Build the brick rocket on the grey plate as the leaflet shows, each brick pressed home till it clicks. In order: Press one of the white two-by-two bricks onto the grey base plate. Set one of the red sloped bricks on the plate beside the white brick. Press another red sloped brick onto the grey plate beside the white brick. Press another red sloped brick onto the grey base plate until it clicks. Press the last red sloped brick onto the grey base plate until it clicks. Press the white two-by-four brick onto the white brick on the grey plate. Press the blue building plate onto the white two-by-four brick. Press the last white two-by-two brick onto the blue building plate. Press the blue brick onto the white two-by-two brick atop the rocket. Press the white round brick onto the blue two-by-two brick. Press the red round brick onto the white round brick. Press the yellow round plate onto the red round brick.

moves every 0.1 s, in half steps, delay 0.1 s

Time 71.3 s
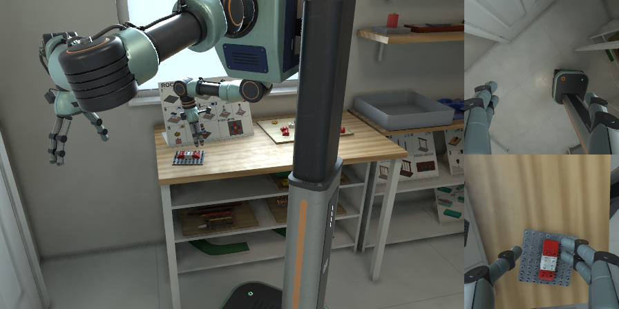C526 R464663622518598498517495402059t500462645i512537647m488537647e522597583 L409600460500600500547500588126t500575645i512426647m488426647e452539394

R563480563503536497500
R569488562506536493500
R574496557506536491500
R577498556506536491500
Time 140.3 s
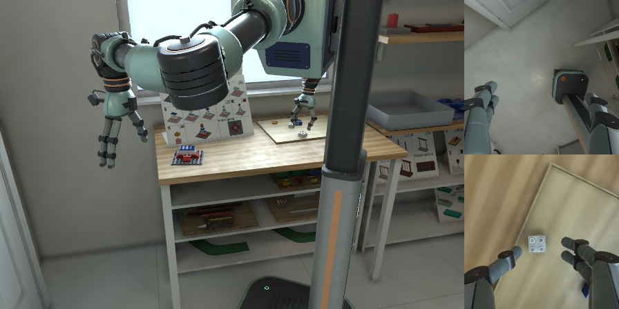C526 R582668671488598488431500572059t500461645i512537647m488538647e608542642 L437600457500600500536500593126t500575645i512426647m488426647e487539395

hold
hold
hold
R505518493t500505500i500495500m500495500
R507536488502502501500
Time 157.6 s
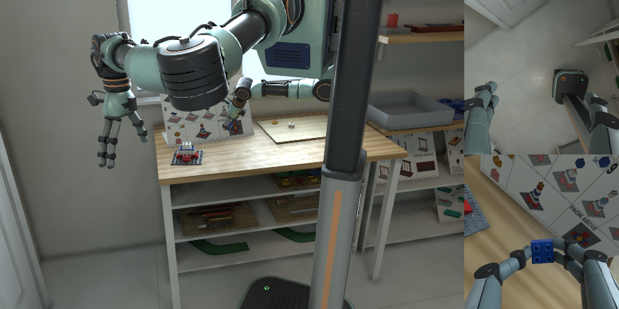C526 R495657644469583547546470584025t500480645i512522646m488522646e585600591 L437600456500600500536500593126t500575645i512426647m488426647e487539395

R424496451475478482500
R428496452474478484500
R426496451476478485500
R423496448477476487500
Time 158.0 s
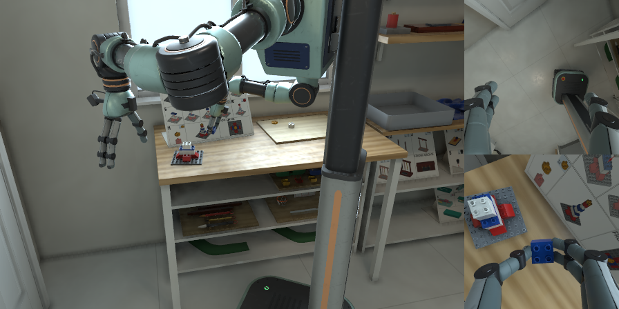C526 R476656630476594524525482595025t500480645i512522646m488522646e564603588 L437600457500600500536500593126t500575645i512426647m488426647e487539395

R420498445478476490500
R421500447484476492500
R436504455489480496500
R456508469496486499500
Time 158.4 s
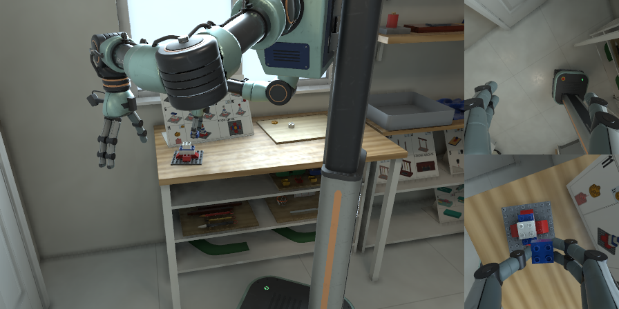C526 R458657618482598506506495600025t500480645i512522646m488522646e543600586 L437600457500600500536500593126t500575645i512426647m488426647e487539395

R480506484
R495502496499498502500
R502500501
hold
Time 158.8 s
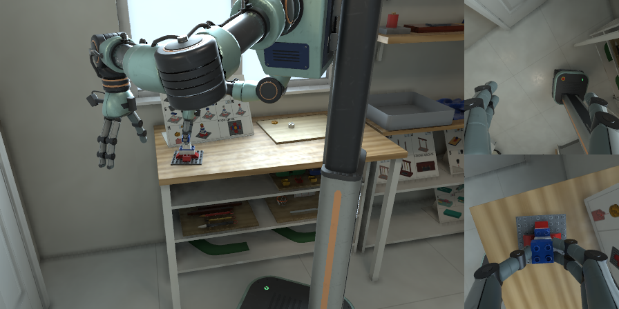C526 R452658613482598503499497600025t500480645i512522646m488522646e537599584 L437600457500600500536500593126t500575645i512426647m488426647e487539395

hold
hold
hold
R503498503
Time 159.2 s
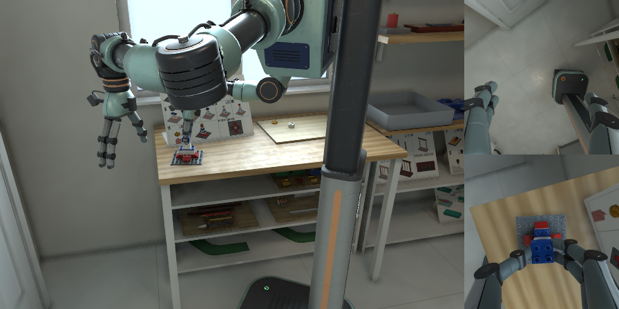C526 R452658613482598502499497600025t500480645i512522646m488522646e537599584 L437600457500600500536500593126t500575645i512426647m488426647e487539395

R505498504
hold
hold
hold
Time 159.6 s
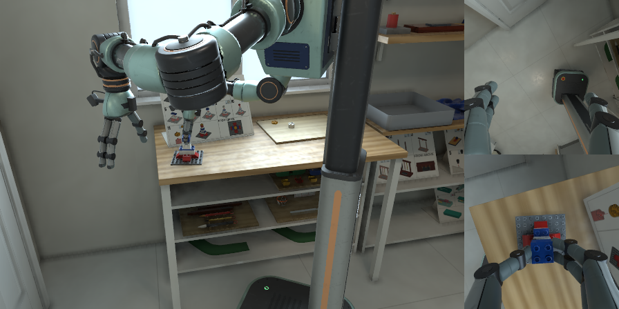C526 R452658614482598502499497600025t500480645i512522646m488522646e537599584 L437600457500600500536500593126t500575645i512426647m488426647e487539395

R502504501501500498500
R502510501
R502512501
R502510501
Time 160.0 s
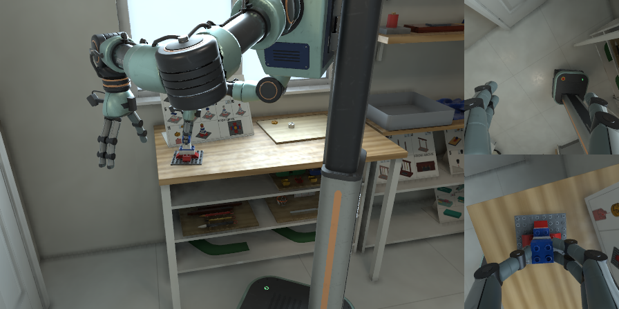C526 R452660614483599503499497600025t500480645i512522646m488522646e536598584 L437600457500600500536500593126t500575645i512426647m488426647e487539395

hold
R504502501
hold
hold
R502504501
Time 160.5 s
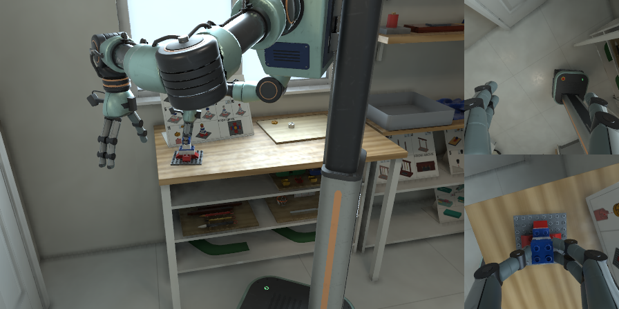C526 R452661614483598503499497600025t500480645i512522646m488522646e536598584 L437600457500600500536500593126t500575645i512426647m488426647e487539395

R502508501
R502512501
R502516501
R502520501
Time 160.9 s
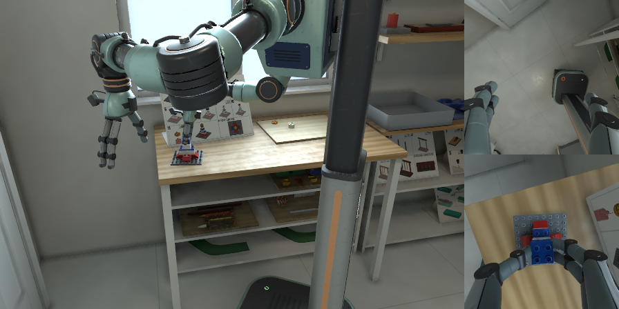C526 R452662614483598503499497600025t500480644i512522646m488522646e536598584 L438600456500600500536500593126t500575645i512426647m488426647e487539395

R502518501
R502520501t500532483i500474489m500474489
hold
hold
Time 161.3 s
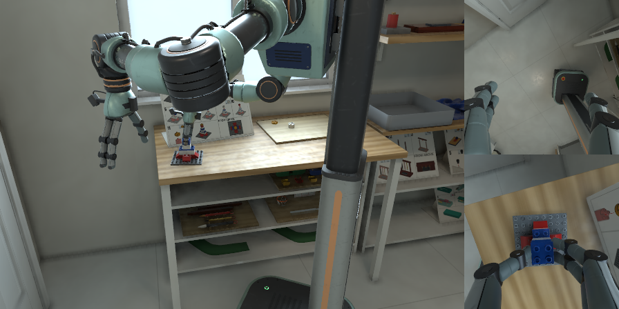C526 R452662614482598503500497600025t500480644i512522646m488522646e536598585 L438600456500600500536500593126t500575645i512426647m488426647e487539395

R502508501t500525489i500480493m500480493
R502500501t500509497i500493498m500493498
R502498501t500499500i500501500m500501500
Rt500498500i500502500m500502500
Rt500497500i500503500m500502500
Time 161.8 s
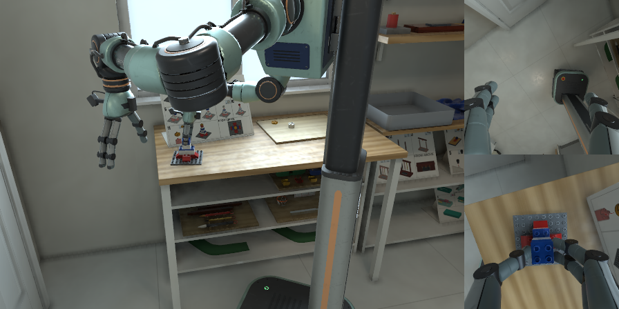C526 R452662614483599503499497600027t500478644i512523646m488523646e536598584 L437600457500600500536500593126t500575645i512426647m488426647e487539395

Rt500497500i500503500m500503500
Rt500492500i500506500m500507500
hold
Rt500495500m500504500
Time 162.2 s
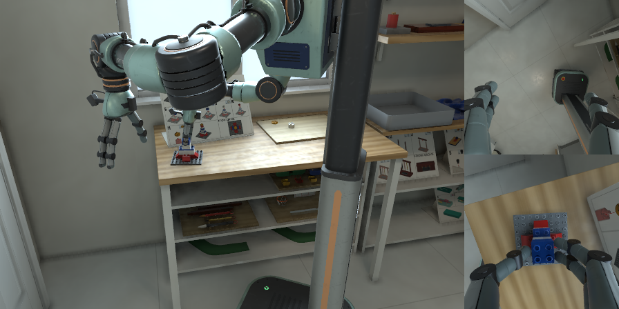C526 R452662614483599503499497600036t500474645i512527646m488527646e536598584 L437600457500600500536500593126t500575645i512426647m488426647e487539395

R502494501t500495501i500504501m500504501
R502476501t500492501i500508500m500507500
R507458505500502500500i500507500m500506500
R533456521500506500500
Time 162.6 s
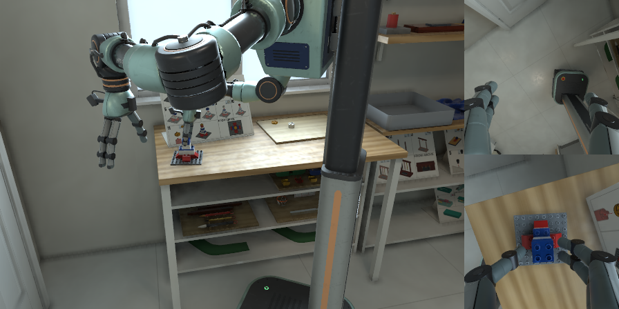C526 R452660614483598503499497600050t500466645i512533647m488533647e536598584 L437600457500600500536500593126t500575645i512426647m488426647e487539395

R562466540500512500500
R581482553498518499500
R589494560498522499500
R593500564499524497500
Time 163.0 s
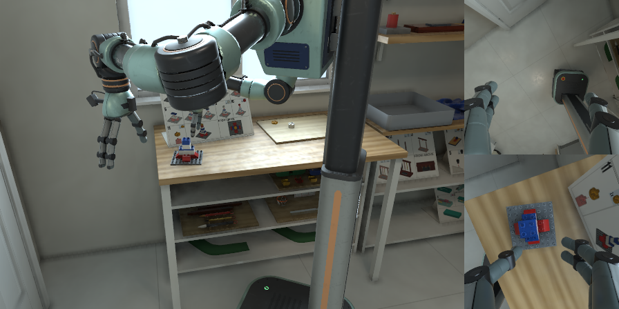C526 R460653619483598504506497600058t500462646i512538646m488537646e546601589 L437600457500600500536500593126t500575645i512426647m488426647e487539395

R592500562499522497500
R594502563498524499500
R594502563498524499500
R592502562498524499500
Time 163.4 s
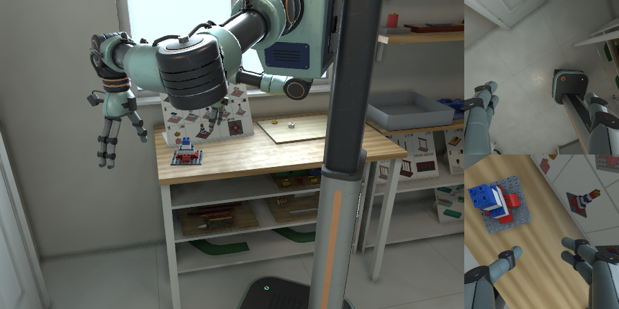C526 R483653635485599506526498597059t500462646i512538646m488537646e566599603 L437600457500600500536500593126t500575645i512426647m488426647e487539395

R592504562500524500500
R592506562500524500500
R592504562500522500500
R590504561500522500500
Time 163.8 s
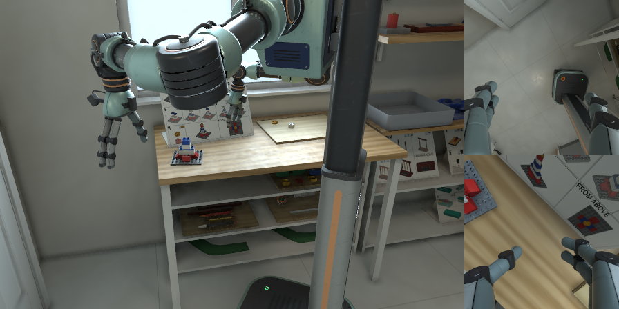C526 R500654647487599508541498591059t500462646i512538646m488537646e586588620 L437600457500600500536500593126t500575645i512426647m488426647e487539395

R592506562500524500500
R591508559500524500500
R591508559499524502500
R591508559499524502500
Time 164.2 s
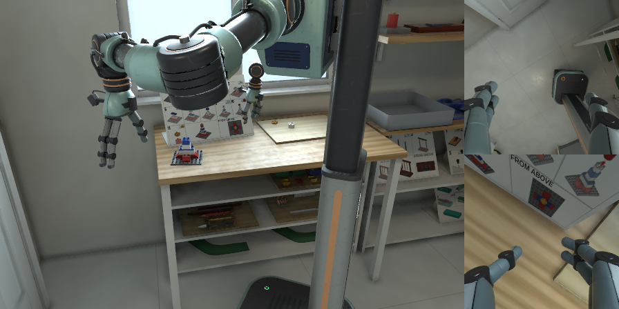C526 R522655662488599511558498581059t500462646i512538646m488537646e600568634 L437600457500600500536500593126t500575645i512426647m488426647e487539395

R592508562500524500500
R589510559500522500500
R591512559500522500500
R591514559500524500500
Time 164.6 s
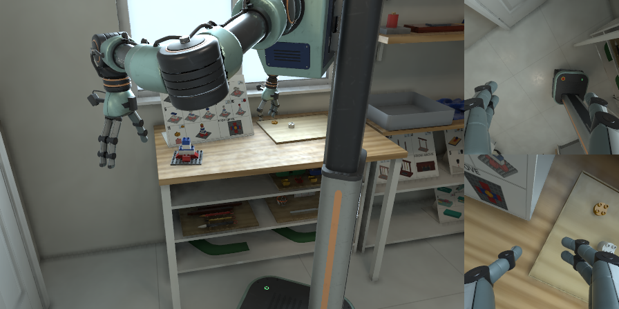C526 R542658676490599512572499570059t500462646i512538646m488537646e602547644 L437600457500600500536500593126t500575645i512426647m488426647e487539395

R589514559502524501500
R589518559501522503500
R589522559502522501500
R574530549502520501500
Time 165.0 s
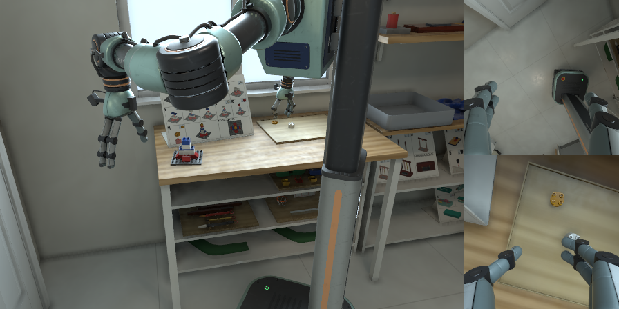C526 R562662689491599514583499556059t500462646i512538646m488537646e602542645 L437600457500600500536500593126t500575645i512426647m488426647e487539395

R556534533500518500500
R529524515500510500500
R511508504
hold
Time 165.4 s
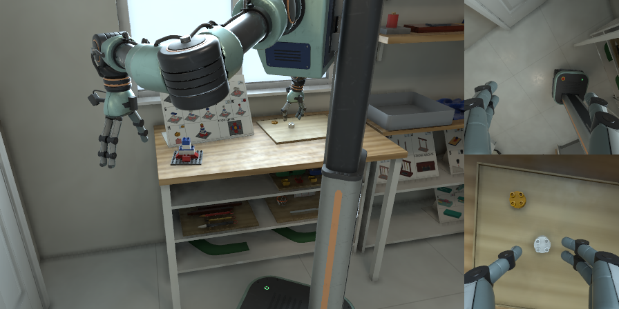C526 R573668697492599515589500545059t500462646i512538646m488537646e605554639 L438600457500600500536500593126t500575645i512426647m488426647e487539395

hold
hold
hold
R501498498
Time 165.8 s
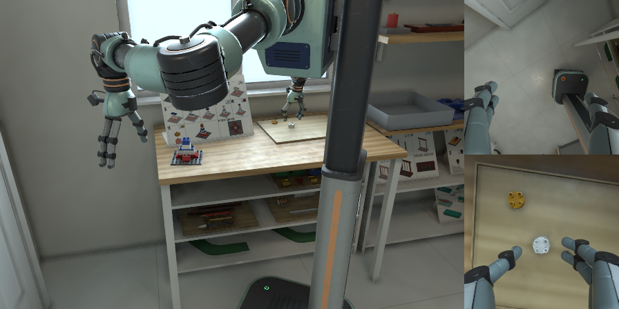C526 R574668698493599516589500545059t500462646i512538646m488537646e605554639 L437600457500600500536500593126t500575645i512426647m488426647e487539395

hold
R501498498
hold
R501498498
hold
R503508499500502500500t500505500i500495500m500495500
R503528499
R499540497499502502500t500505500i500495500m500495500
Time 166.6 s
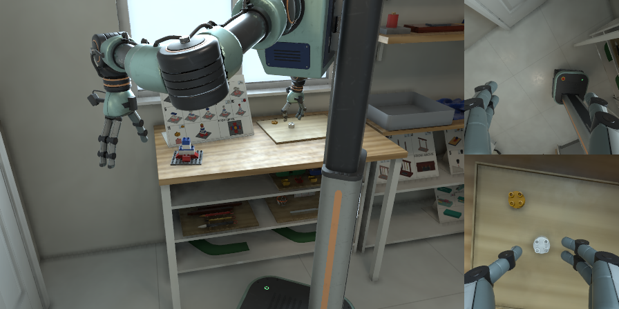C526 R574669697493599516590499545057t500463646i512537646m488536646e605555639 L437600457500600500536500593126t500575645i512426647m488426647e487539395

R499538497t500505500i500495500m500495500
R501524498t500505500i500495500m500495500
R501508498t500505500i500495500m500495500
Rt500505500i500495500m500495500
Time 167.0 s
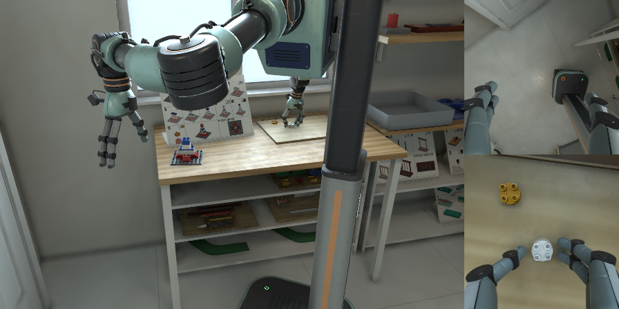C526 R573676697492599515590501544044t500469646i512531647m488530647e602565634 L437600457500600500536500593126t500575645i512426647m488426647e487539395

R502498501t500505500i500495500m500495500
Rt500505500i500495500m500495500
Rt500505500i500495500m500495500
Rt500505500i500495500m500495500
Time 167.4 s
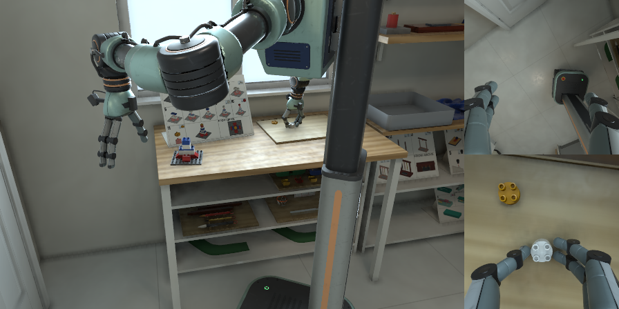C526 R574677697492599515590500544034t500474646i512526647m488525647e602566634 L437600457500600500536500593126t500575645i512426647m488426647e487539395

Rt500505500i500495500m500495500
R497484497t500501500i500495500m500500499
R492460493502498501500t500513495i500491497m500491497
R475444482504492501500t500525488i500482493m500481493
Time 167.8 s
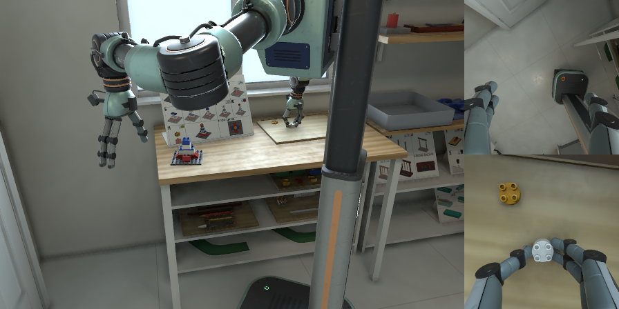C526 R573676697492599515590500544026t500478646i512521647m488521647e602565635 L437600457500600500536500593126t500575645i512426647m488426647e487539395

R446444461506484502500t500530485i500478491m500477492
R428452446508480503500t500525488i500481492m500481493
R423464442513480505500i500480492m500480492
R425472443515480506500t500528486i500478491m500477491
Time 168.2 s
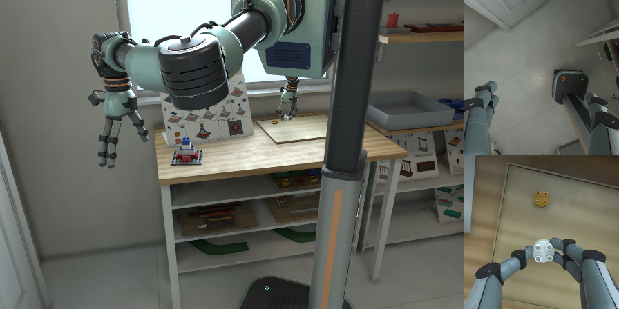C526 R563664690489598519585499553022t500481645i512520646m488520646e605546643 L438600457500600500536500593126t500575645i512426647m488426647e487539395

R428478446516482508500
R431480449518484509500
R430482447521484508500t500529485i500477490m500476490
R421482443523480506500
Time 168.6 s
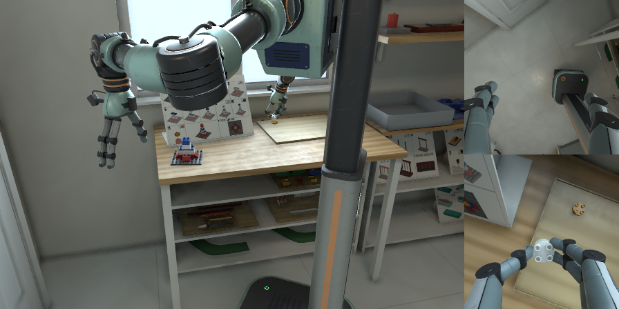C526 R546659678481594529577495564022t500481645i512520646m488520646e604542645 L437600457500600500536500593126t500575645i512426647m488426647e487539395

R411482440522478504500
R411484440517480500500t500530484i500475489m500475489
R412486438511480498500
R412488438508478496500
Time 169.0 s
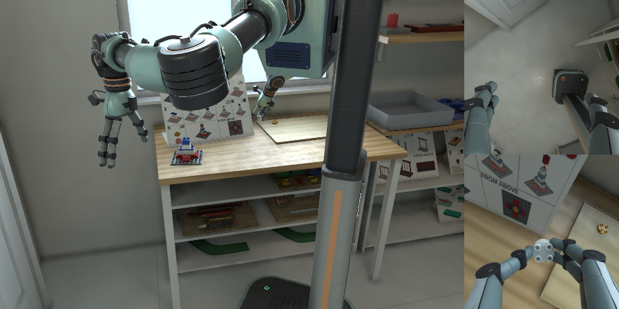C526 R530656667474588539568487573022t500481645i512520646m488520646e609562631 L438600457500600500536500593126t500575645i512426647m488426647e487539395

R408488436505476493500
R411488440503478492500
R411490440501478492500
R413492440499476491500
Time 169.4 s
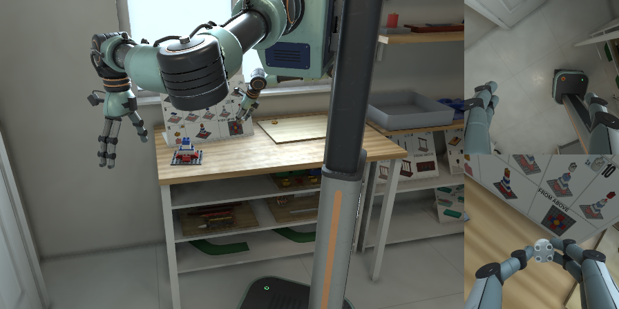C526 R510654653472587539554481582022t500481644i512520646m488520646e600586612 L437600457500600500536500593126t500575645i512426647m488426647e487539395

R413492440495476490500
R413492442488476487500
R411494441482476485500
R411494441480474484500
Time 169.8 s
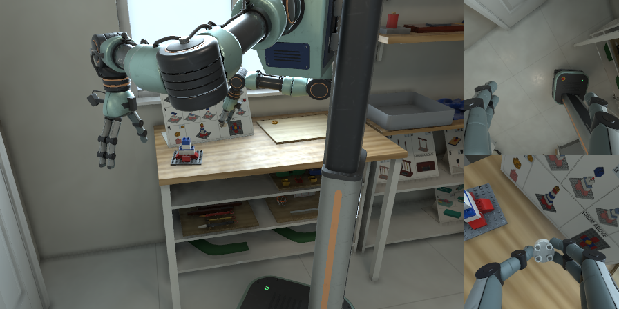C526 R488652638473591530535480592022t500481644i512520646m488520646e580600597 L437600456500600500536500593126t500575645i512426647m488426647e487539395

R411494441478474485500
R411494441477474487500
R411496441481474489500t500531484i500474488m500474489
R416500445486476493500
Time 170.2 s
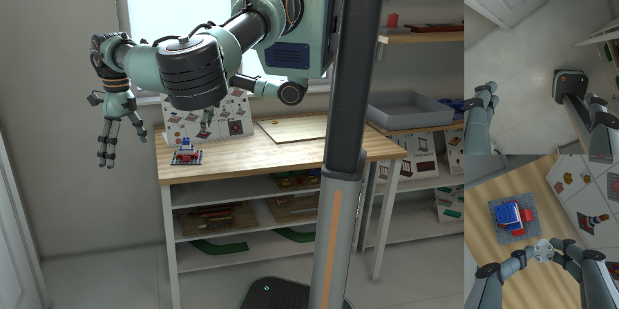C526 R468651624480597510515493599022t500481644i512520646m488520646e554602590 L437600457500600500536500593126t500575645i512426647m488426647e487539395

R430502453491480497500
R454506468496486499500
R480506484
R496502494499498502500
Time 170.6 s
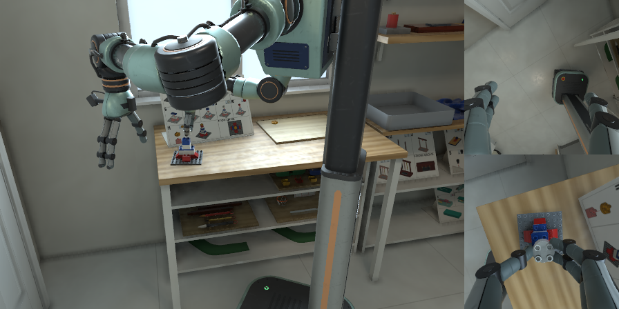C526 R453652615483599501500499600022t500481644i512520646m488520646e537598585 L437600457500600500536500593126t500575645i512426647m488426647e487539395

R502500501
hold
hold
hold
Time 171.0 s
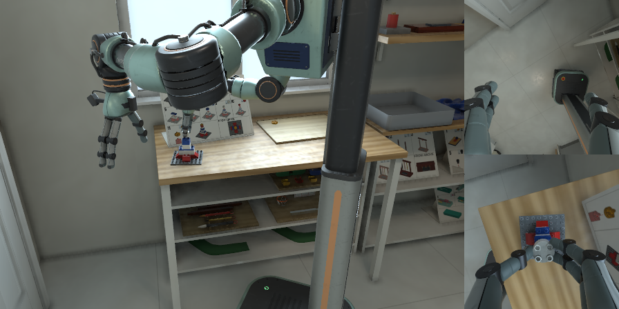C526 R452653613483599500499500600022t500481644i512520646m488520646e536598585 L437600457500600500536500593126t500575645i512426647m488426647e487539395

hold
R503498503
hold
hold
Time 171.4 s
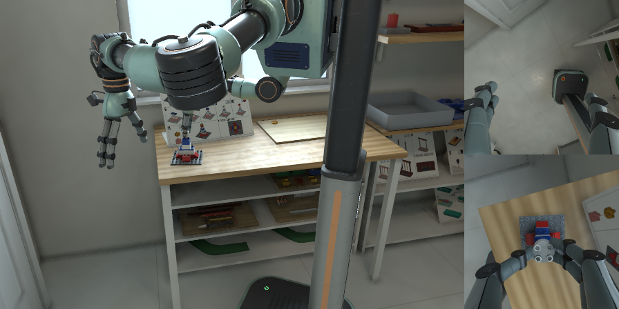C526 R452653614483599500499500600022t500481644i512520646m488520646e536598585 L437600457500600500536500593126t500575645i512426647m488426647e487539395

R502506501503500499500
R503512499505500498500
R503514497505500498500
R503512499
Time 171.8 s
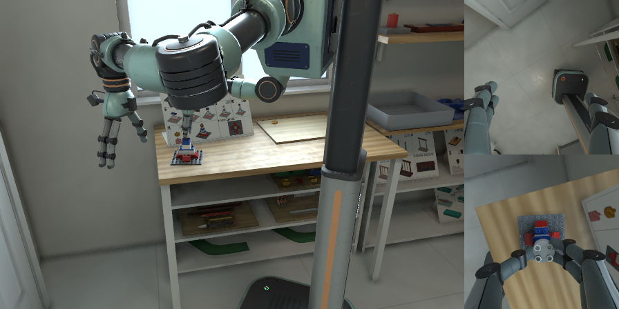C526 R452654614484599502499498600022t500481644i512520646m488520646e536598584 L437600457500600500536500593126t500575645i512426647m488426647e487539395

R504506501
hold
hold
R501504503
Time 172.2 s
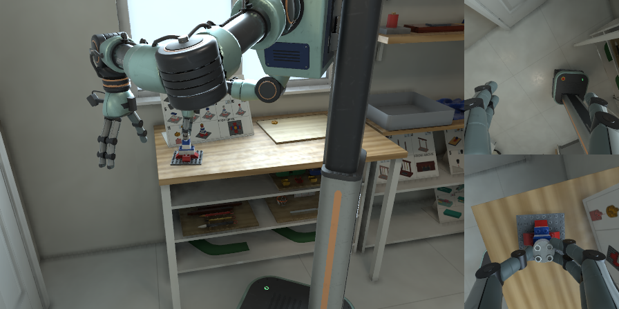C526 R452656613484599503499497600022t500481645i512520646m488520646e536598584 L437600457500600500536500593126t500575645i512426647m488426647e487539395

R501508503
R501512503
R501516503
R501518503
R501518503
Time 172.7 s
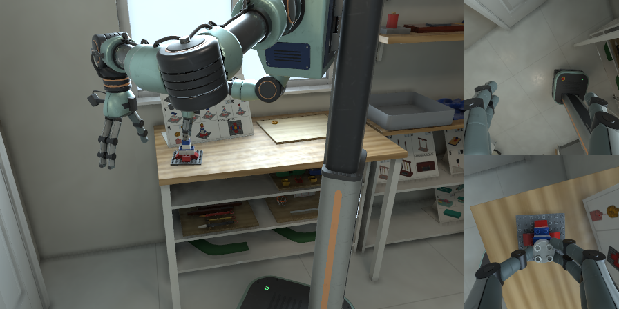C526 R452657613484599503499496600021t500481644i512519646m488520646e535598584 L438600456500600500536500593126t500575645i512426647m488426647e487539395

hold
Rt500532482i500475489
hold
hold
R502508501t500517494i500487496m500486496
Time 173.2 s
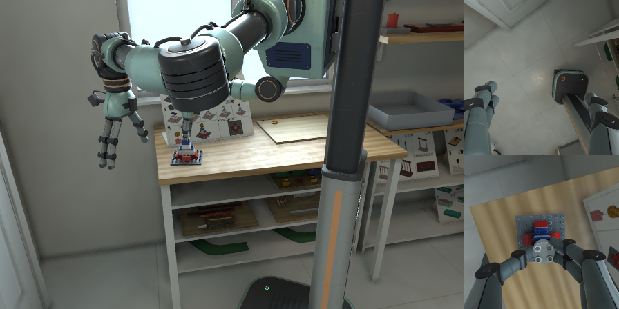C526 R452657613484599503499496600021t500481644i512519646m488520646e535598584 L438600456500600500536500593126t500575645i512426647m488426647e487540395

R504500501t500500501i500499500m500499500
R502498501t500498500i500501500m500501500
Rt500498500i500502500m500502500
Rt500497500i500503500m500503500
